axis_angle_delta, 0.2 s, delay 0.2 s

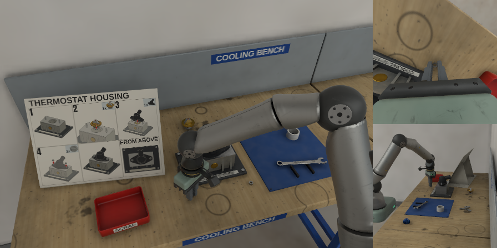R 392 322 874, 0 0 -100, -55 83 0, 12. Camera -142 477 1657, 73 -19 -66, -26 -96 -1

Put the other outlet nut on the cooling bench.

position: 0.0 0.1 -1.0; rotation: 0.03 -0.22 -0.97 0.7; gripper: 0.0
